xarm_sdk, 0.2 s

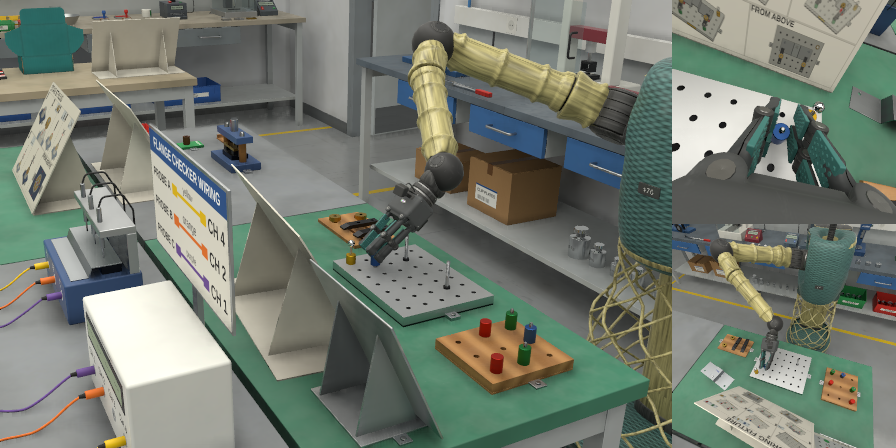R 849 -188 68, 76 -4 -65, -6 -100 -2, 20. Camera 1745 1141 753, -48 -80 -37, -86 51 1
arm.set_servo_cartesian([849.5, -188.2, 68.1, -178.6, -49.1, -4.5])
arm.set_gripper_position(155)

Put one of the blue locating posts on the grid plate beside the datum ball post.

arm.set_servo_cartesian([849.6, -188.7, 62.7, -178.6, -49.1, -4.5])
arm.set_gripper_position(3)
